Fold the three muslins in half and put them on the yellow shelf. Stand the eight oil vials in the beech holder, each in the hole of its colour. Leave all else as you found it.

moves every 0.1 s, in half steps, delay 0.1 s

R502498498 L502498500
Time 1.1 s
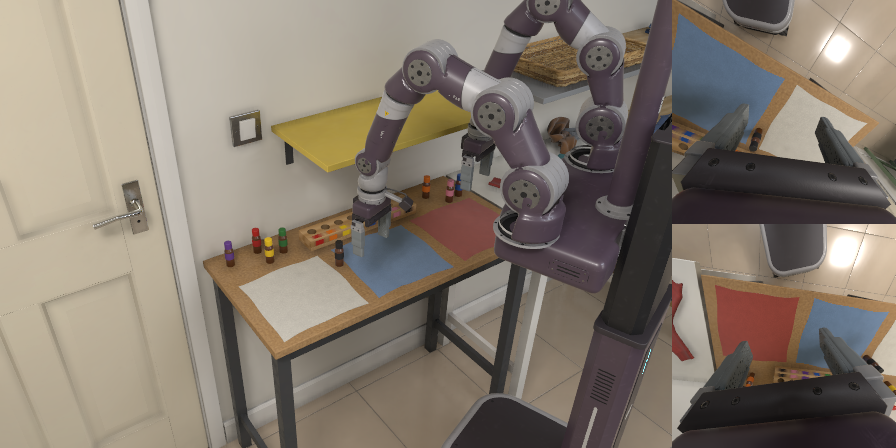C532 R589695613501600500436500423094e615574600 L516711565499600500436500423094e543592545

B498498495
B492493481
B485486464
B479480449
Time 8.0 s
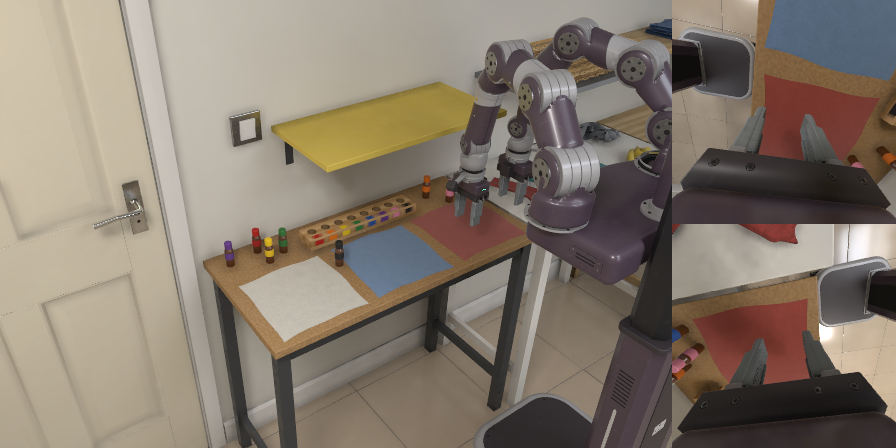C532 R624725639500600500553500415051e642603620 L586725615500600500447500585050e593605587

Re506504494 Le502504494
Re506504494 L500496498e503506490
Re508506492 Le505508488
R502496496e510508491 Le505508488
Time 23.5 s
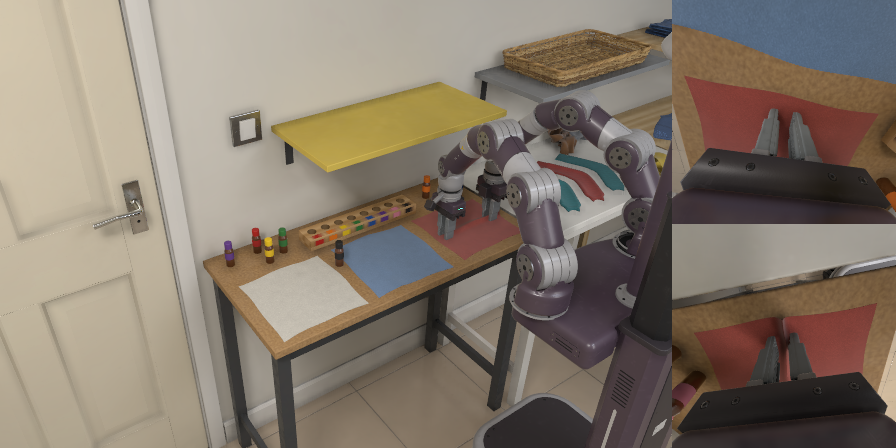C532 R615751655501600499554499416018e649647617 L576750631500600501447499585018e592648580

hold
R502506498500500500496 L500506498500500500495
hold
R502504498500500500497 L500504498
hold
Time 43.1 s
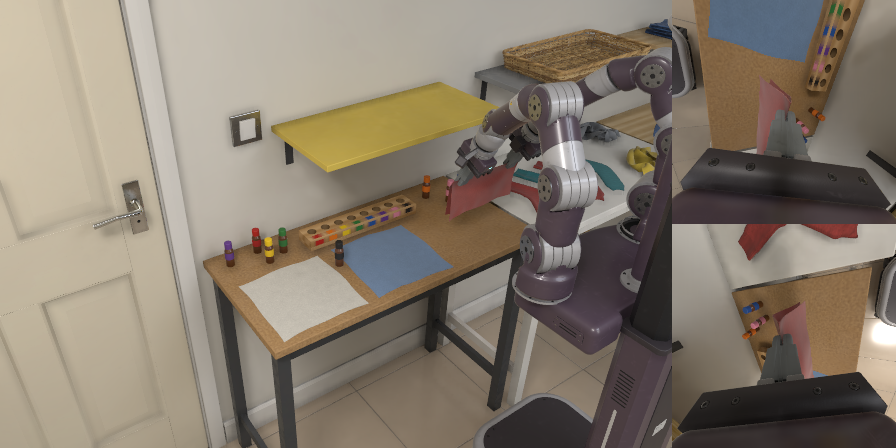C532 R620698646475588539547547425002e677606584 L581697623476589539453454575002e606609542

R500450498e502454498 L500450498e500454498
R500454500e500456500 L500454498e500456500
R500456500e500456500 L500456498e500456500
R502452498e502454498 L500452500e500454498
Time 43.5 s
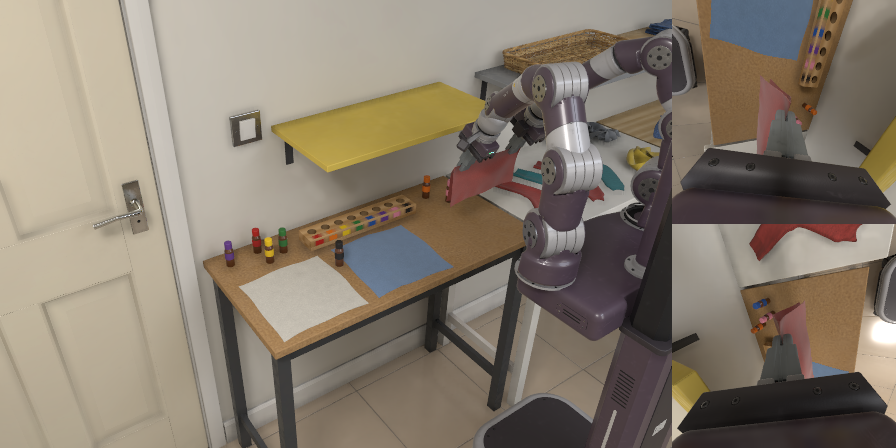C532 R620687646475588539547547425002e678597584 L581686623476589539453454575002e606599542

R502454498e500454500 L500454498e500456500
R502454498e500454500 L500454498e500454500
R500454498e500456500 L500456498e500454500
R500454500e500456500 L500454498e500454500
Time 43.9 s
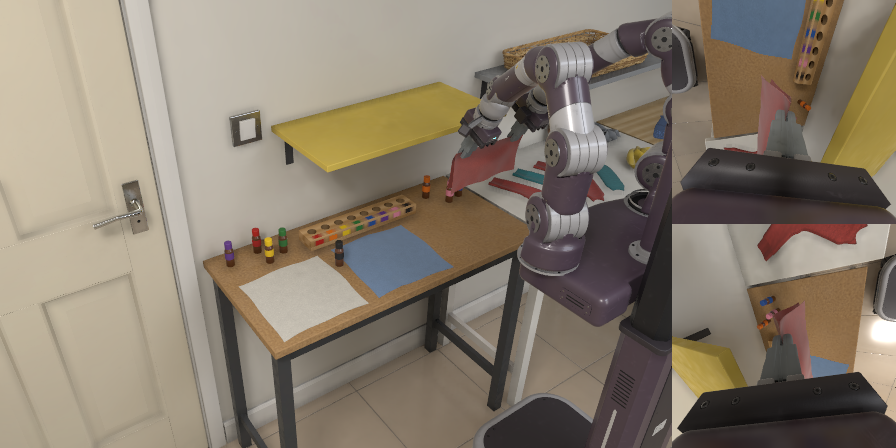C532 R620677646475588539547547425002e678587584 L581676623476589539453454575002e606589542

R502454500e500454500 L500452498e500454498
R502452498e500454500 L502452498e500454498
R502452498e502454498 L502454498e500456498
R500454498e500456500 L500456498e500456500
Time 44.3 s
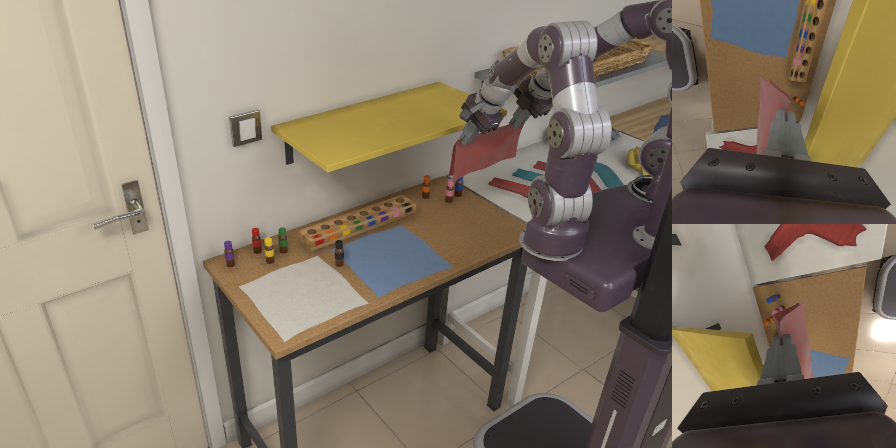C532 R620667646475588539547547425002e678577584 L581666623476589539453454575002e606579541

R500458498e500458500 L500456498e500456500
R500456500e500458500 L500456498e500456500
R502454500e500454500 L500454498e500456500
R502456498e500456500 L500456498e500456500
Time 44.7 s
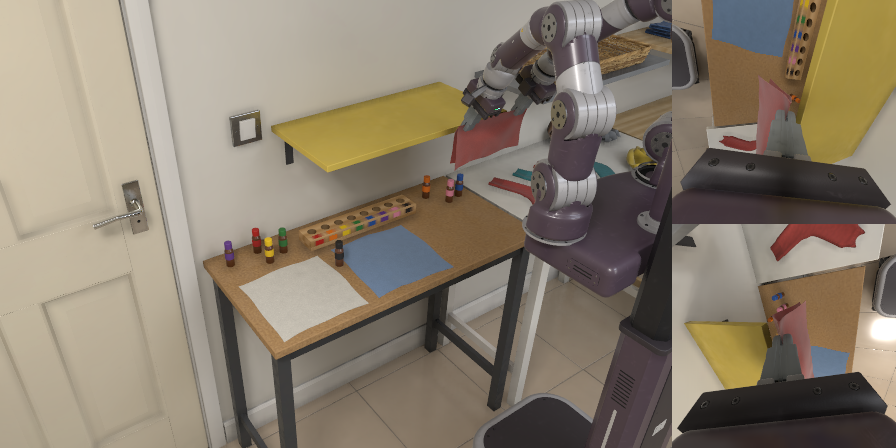C532 R620658646475588539547547425002e678567584 L581657623476589539453454575002e606569542

R502454498e502456498 L500454498e500456498
R502456498e500456500 L500456498e500458500
R500454498e500456500 L500454498e500456498
R500454498e500456500 L500454498e500456500
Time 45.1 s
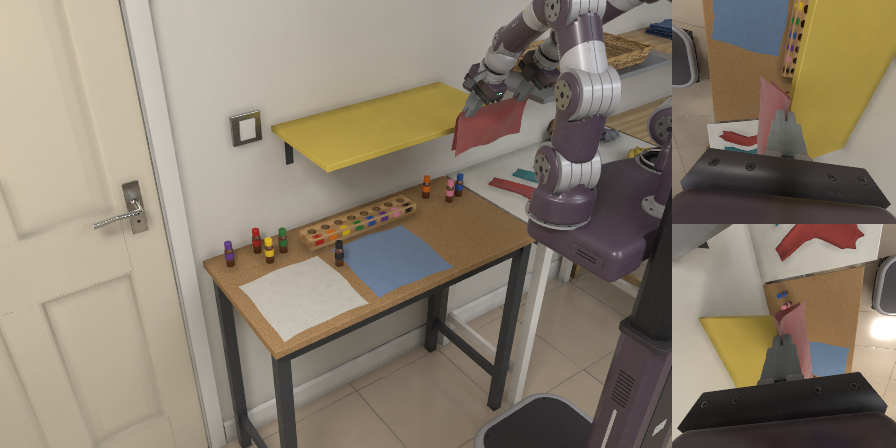C532 R620648646475588539547547425002e678558584 L581647623476589539453454575002e606560541

R502456498e500458500 L500458498e500456500
R502456500e500456500 L502456498e500456500
R502456500e500456500 L502456498e500456500
R502460498e498458500 L500458498e500458500
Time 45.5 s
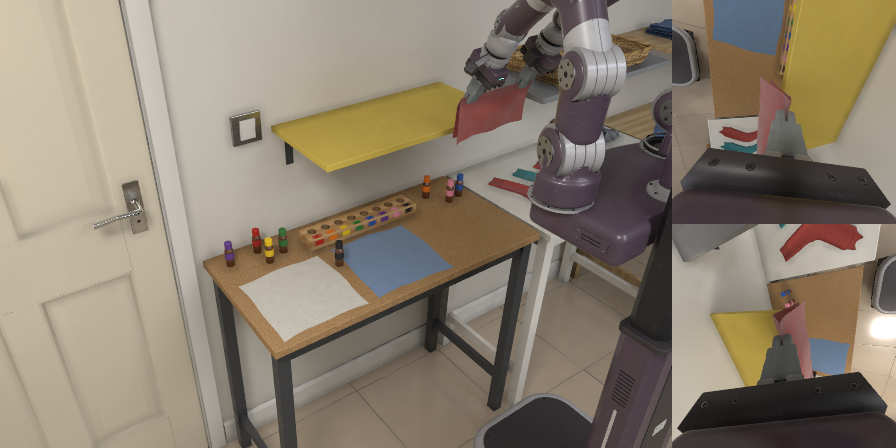C532 R620639646475588539547547425002e678548584 L581638623476589539453454575002e606551542

R500464498e498458502 L500466498e500460504
R500474498e496466504 L500474498e500468504
R502482498e498478502 L500482498e500478502
R502490498 L500490498
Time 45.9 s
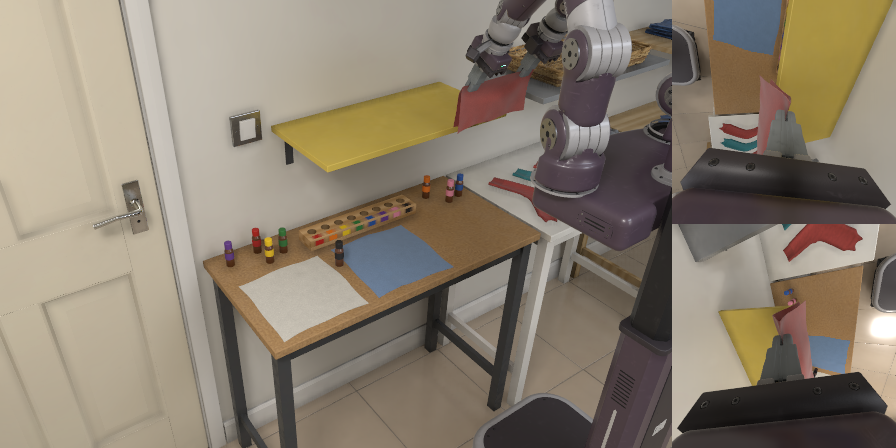C532 R620633646475588539548547425002e677541585 L581631623476589539453454575002e606544543

hold
hold
hold
hold
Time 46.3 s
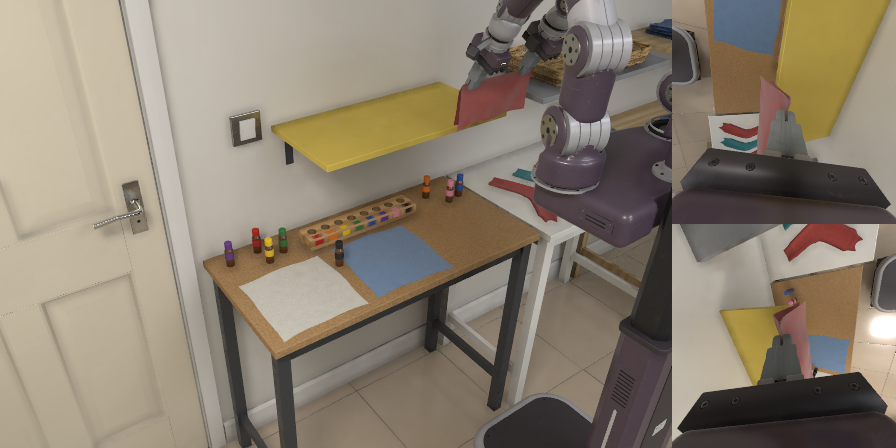C532 R620632646475588539547547425002e677541584 L581631623476589539453454575002e606544542

hold
R500496500 L500496500
R498496504502502502500 L498496504502500502500
R494496508 L494496508
R489496511502500500500 L489496511502500500500
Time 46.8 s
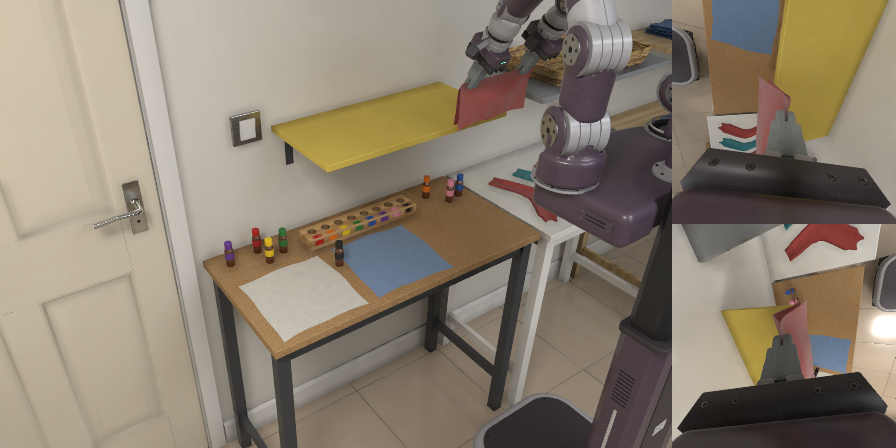C532 R620632647474588540546547425002e676541585 L580631624475588539453453575002e606544543

R485494519504500500500 L483494517504500502500
R481494523504500502500 L481494523
R477492527504500504500 L479494527504500502500
R474492533506500502500 L474492531506500502500
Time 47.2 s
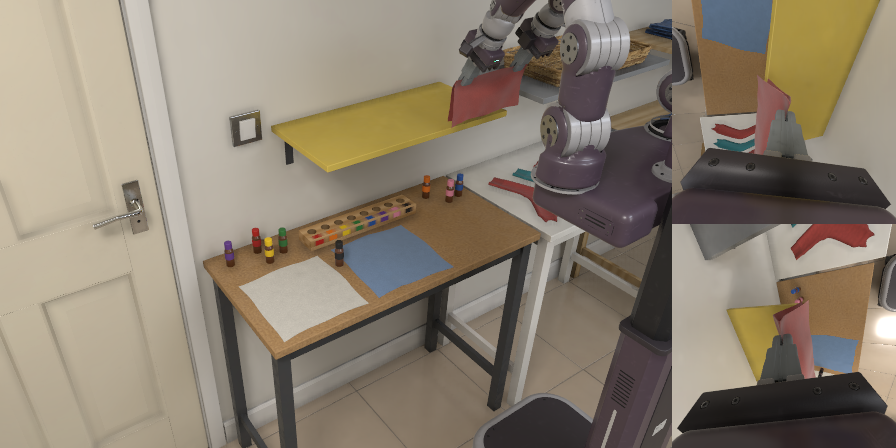C532 R615631653473587542546549426002e673542588 L576630629474587541454451574002e604545547

R470494537506500502500 L470492535506500504500
R466492538506500504500 L468494538506500504500
R466492538506500504500 L468494540506500504500
R468494538506500504500 L468494540506498504500
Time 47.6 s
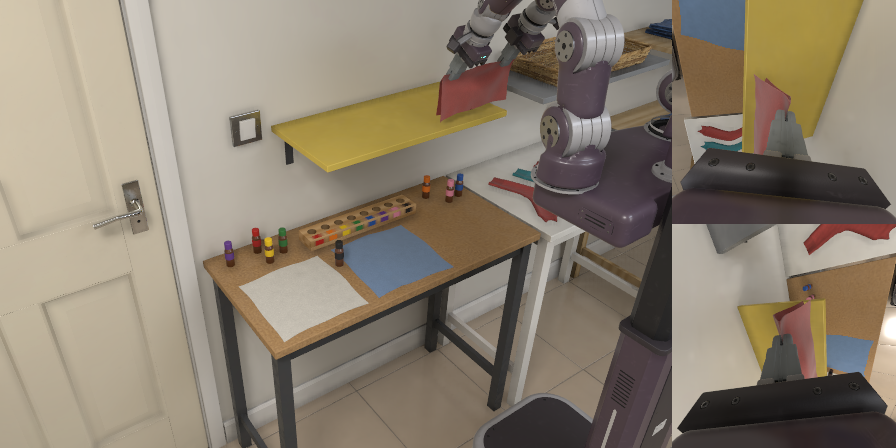C532 R608630661472585545545553428002e668545594 L569629638472585545455448572002e601547553

R468494540506500504500 L468494538506500504500
R468494540508500504500 L468494538508500504500
R468494538508500504500 L468494538508500504500
R466494538506500504500 L468496540506500504500
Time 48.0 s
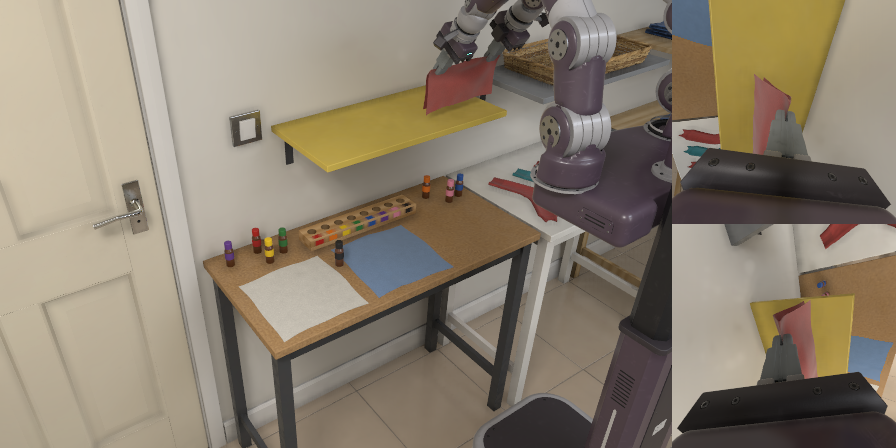C532 R601630671470583548544556430002e662549600 L562628647470582548456443570002e598550560

R466496540506500504500 L468498538506500504500
R466496540506500504500 L466498540506500504500
R468498540506500504500 L466496540506500504500
R468498538506500504500 L468498538506500504500
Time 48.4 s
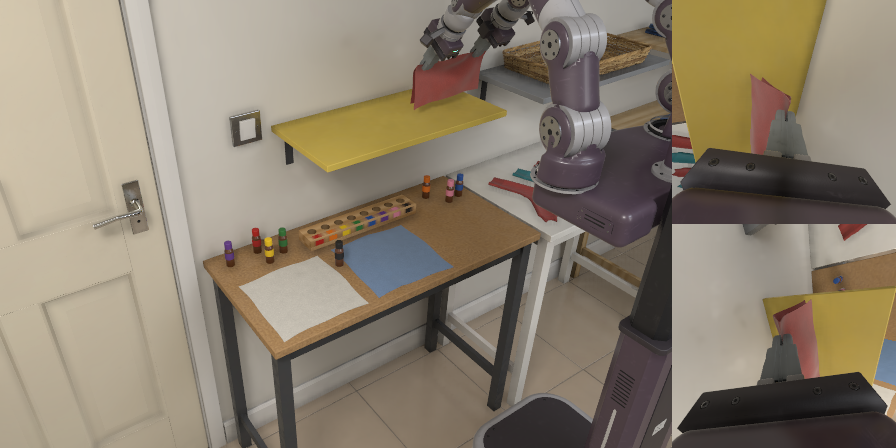C532 R593630680468580551543560432002e656553606 L554628657468580550457440568002e594555567

R468498538506500504500 L468498538508500504500
R468500538506500504500 L468500538
R468502538506500504500 L468502540506500502500
R468504538506500504500 L468504540506500504500
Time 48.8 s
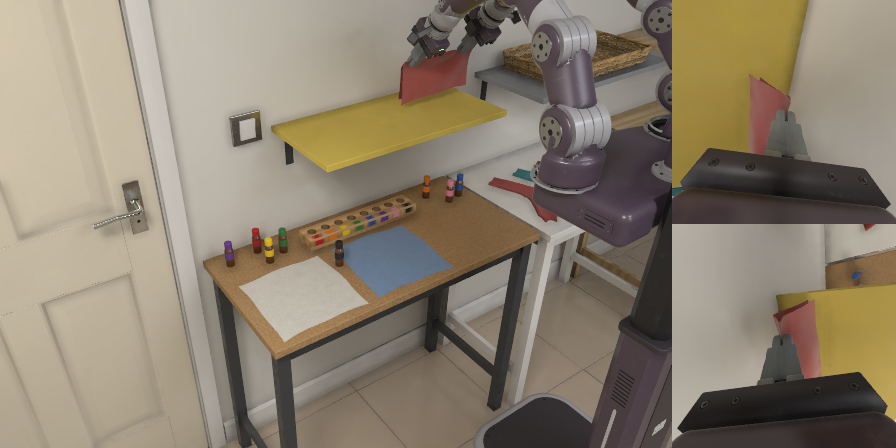C532 R586630689466578553541563434002e651559611 L547629666467578553459437566002e590561573

R466504540506500504500 L468506540506500504500
R468504538506500502500 L468506538506500504500
R470504535506500502500 L470504535506500504500
R472504531506500504500 L472504531506500502500
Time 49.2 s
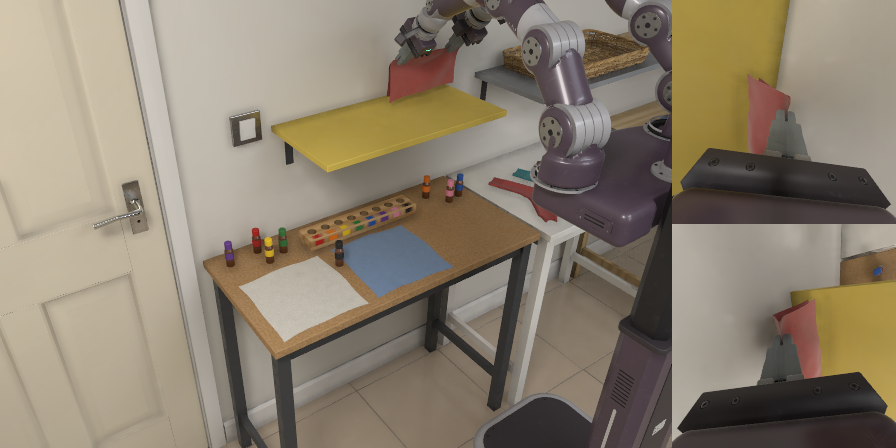C532 R579632698465576556540566436002e646567617 L540631675465575556460434564002e586568580

R477504527 L479504527506500502500
R481504523504500502500 L483504523
R487502517504500502500 L485502519504500502500
R491502514 L489502513
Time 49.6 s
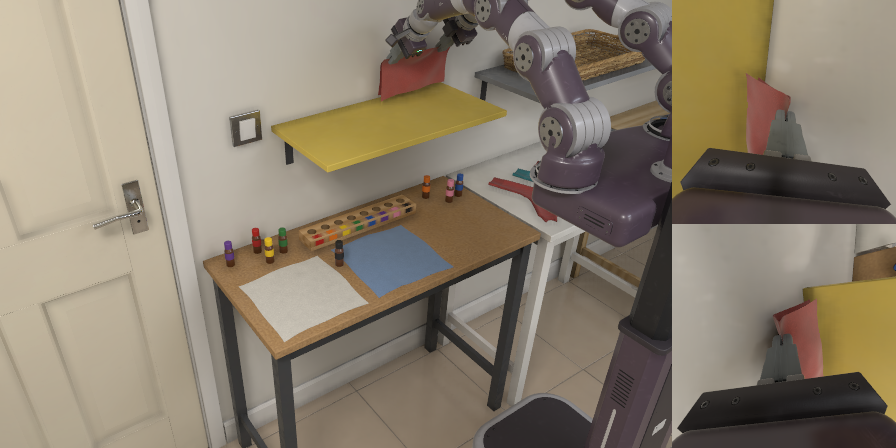C532 R574633704464574557539568438002e642574621 L535632680464574557461432562002e583575584

R494500508502500502500 L494498508
R496498504 L496498502502500502500
hold
L502498498
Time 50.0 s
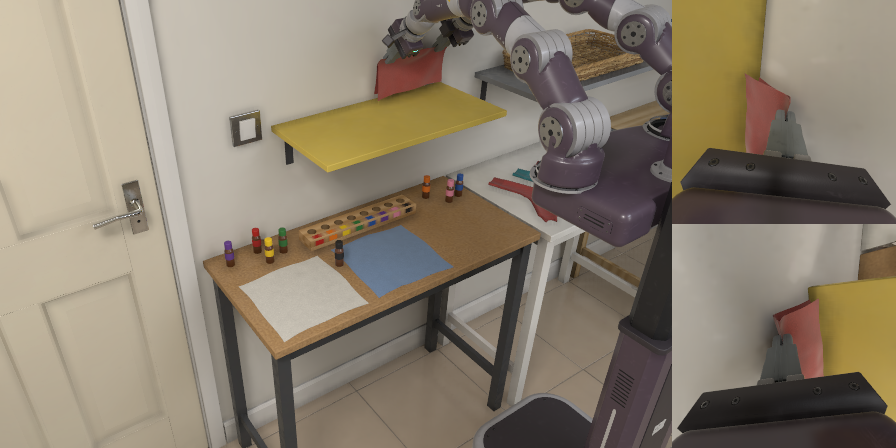C532 R573634705464573558539568438002e641576622 L534632682464573558461431562002e583577585

hold
L502498498
hold
hold
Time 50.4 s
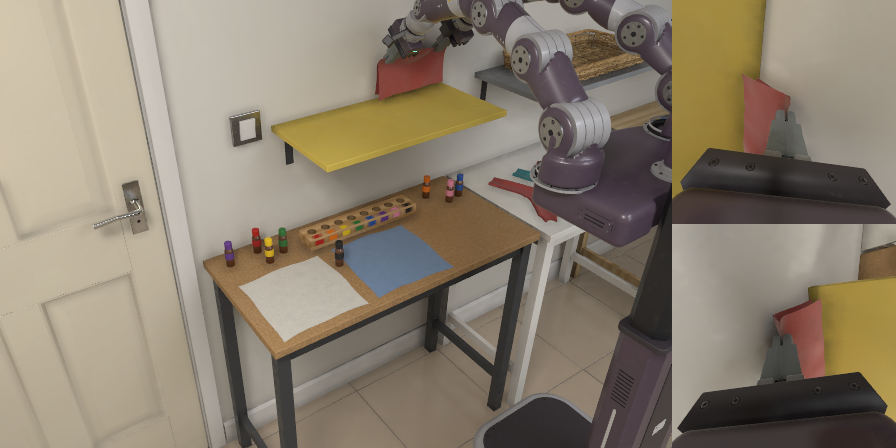C532 R573634705464573558539568438002e641576622 L534632682463573558461431562002e583577585

hold
hold
hold
hold
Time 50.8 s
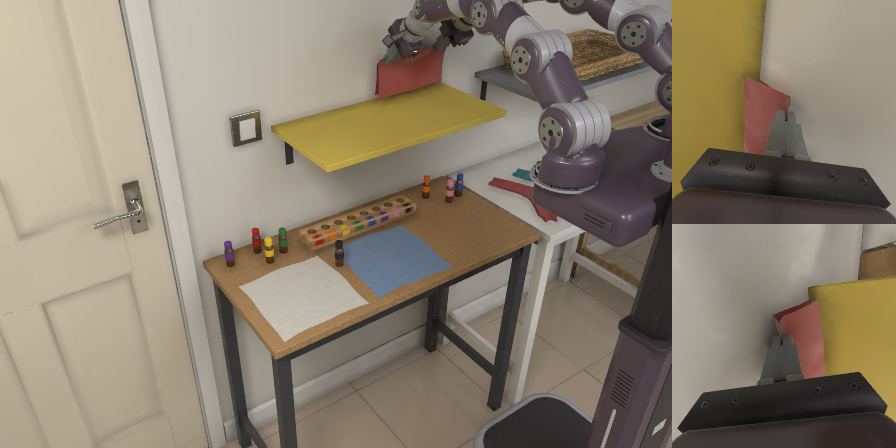C532 R573634705464573558539568438002e641576622 L534632682463573558461431562002e583577585

hold
hold
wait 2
L502500496
R502502496 L502502496
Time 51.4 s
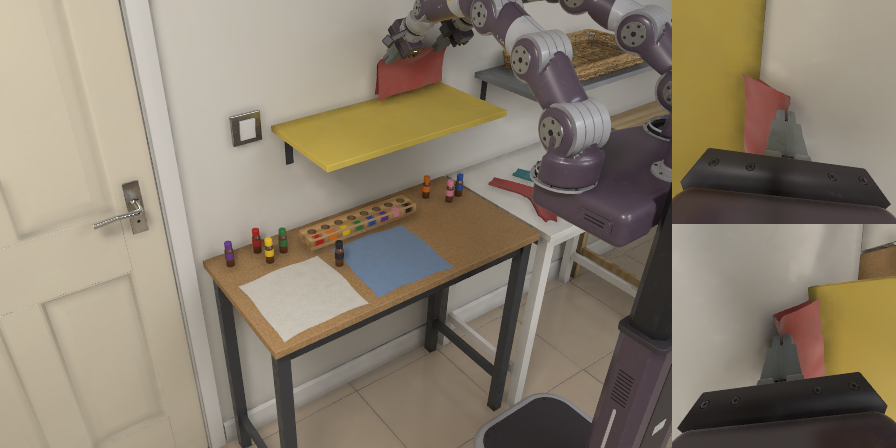C532 R573634705464573558539568438002e641576622 L534632682463573558461431562002e583577585

R504506494 L504506494
R504508492 L504510492
R507512490 L507512490
R507514486 L509514488498500498500
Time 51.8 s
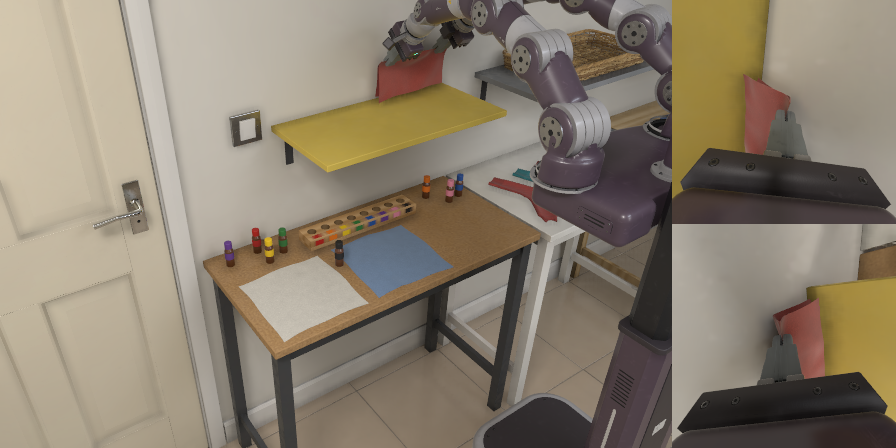C532 R573635705463573558539568438002e642575622 L535634681463573558461431561002e583576585

R509514484 L511514485
R511512483 L511512483
R513512481 L513510481
R513508481 L513510479
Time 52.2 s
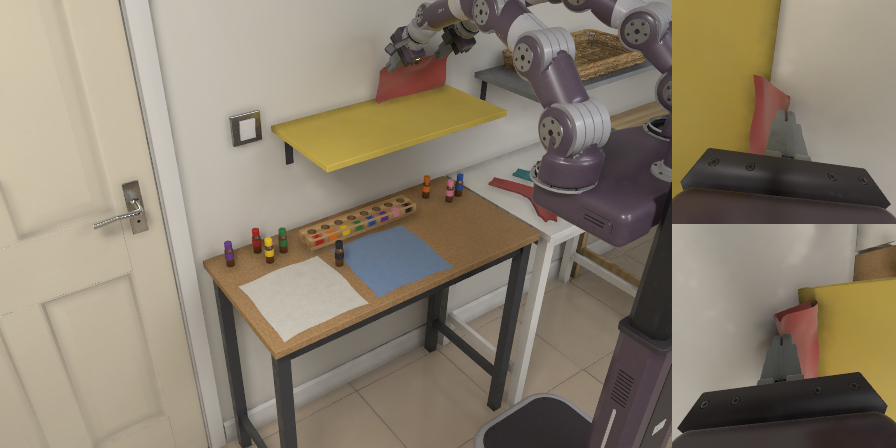C532 R575639702463573558538569438002e643573620 L536638678464573558461432562002e584574583

R515510479 L513508479
R513512479 L513510481
R511512481 L513512481
R511514483 L513514483
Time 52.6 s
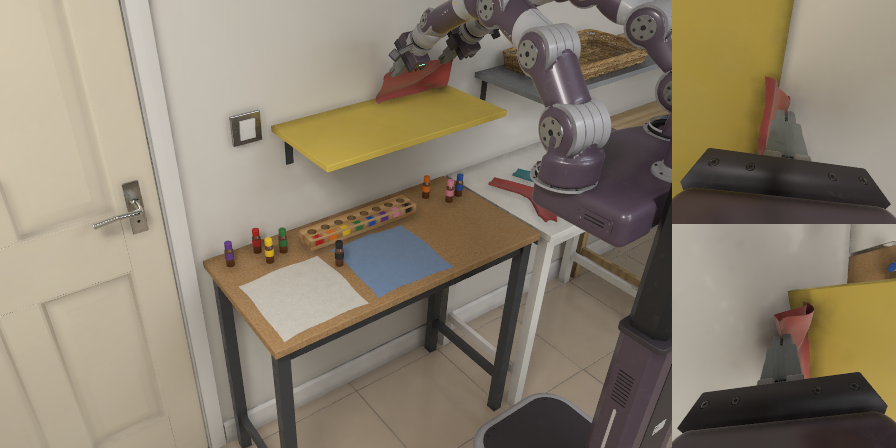C532 R578641698463573558539569438002e644571618 L539640674464573558461432562002e585572581

R511514483 L513514483
R511514483 L511516483
R513516483 L511516483
R511516485 L511516485
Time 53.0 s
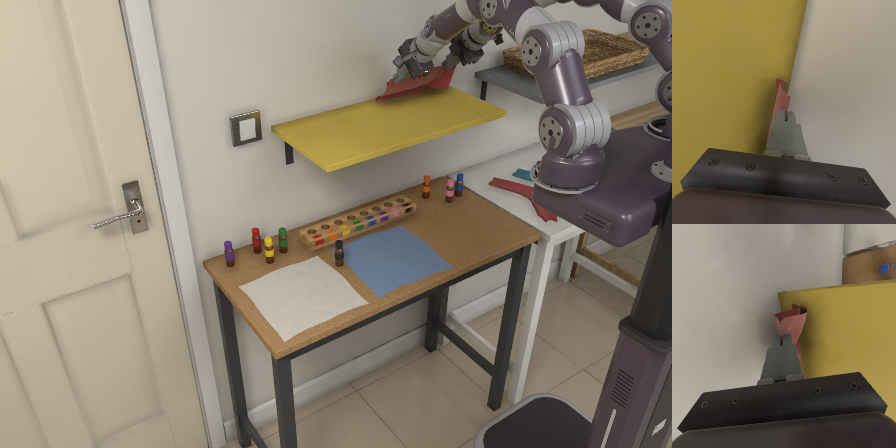C532 R580645694463573558539569438002e645570616 L541644671464573558461432562002e586571580

R511516485 L511514485
R511516485 L511518483
R511516485 L511516483
R511516485 L513516485
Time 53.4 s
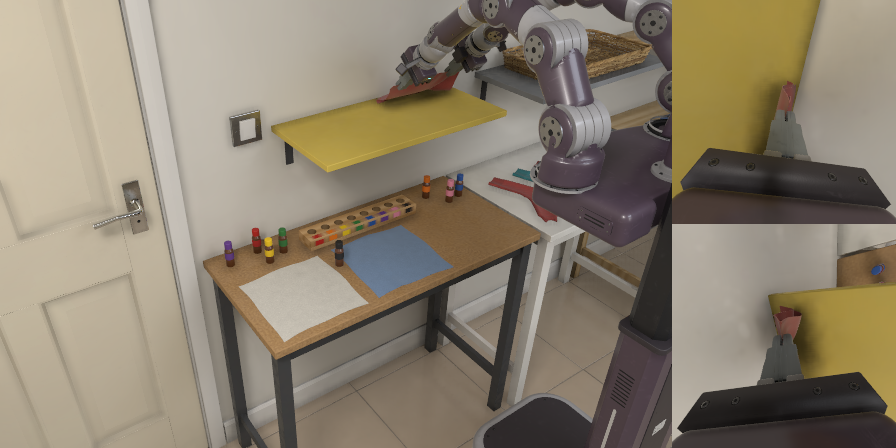C532 R582649691463573558539568438002e646571615 L543648668464573558461432562002e587571578

R511516485 L511514485
R511516483 L511516483
R511514483 L511514483
R511516483 L513514483
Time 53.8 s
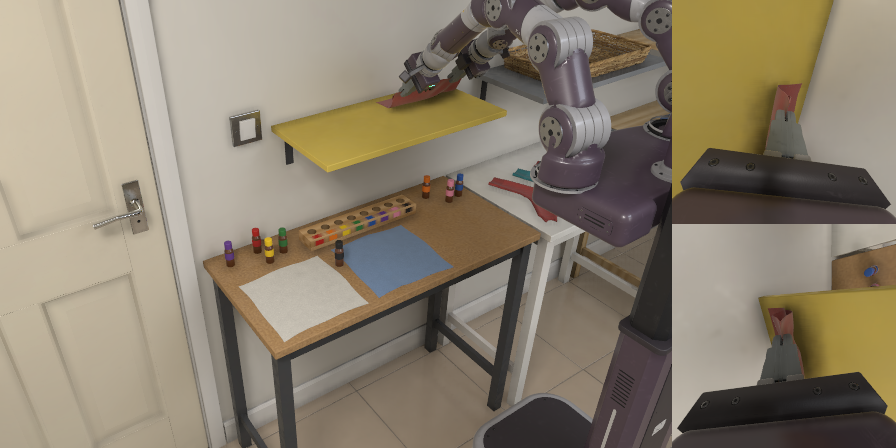C532 R584653688463573558539568438002e647573613 L545652665464573558461432562002e588572576

R511516483 L511514483
R511514483 L511516483
R511514483 L511514483
R511516483 L511514483
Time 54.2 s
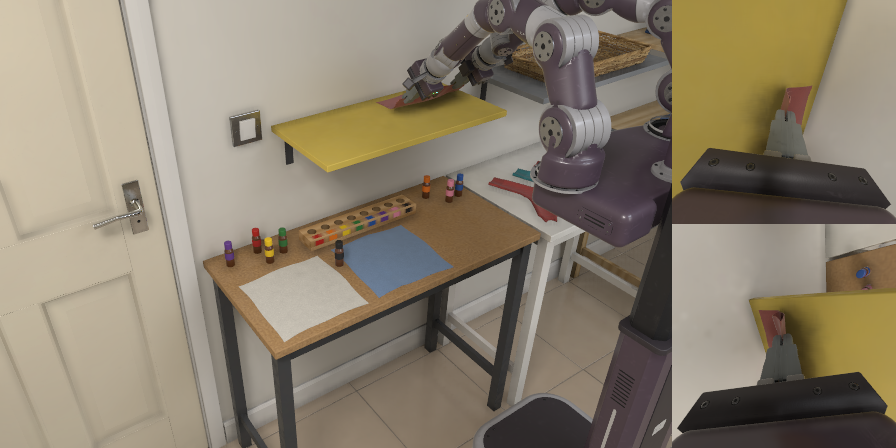C532 R586656685463573558539568438002e649575611 L547655662464573558461432562002e589574574

R511514483 L511514485
R511512485 L511514485
R509510488 L509510486
R507508490 L509508488
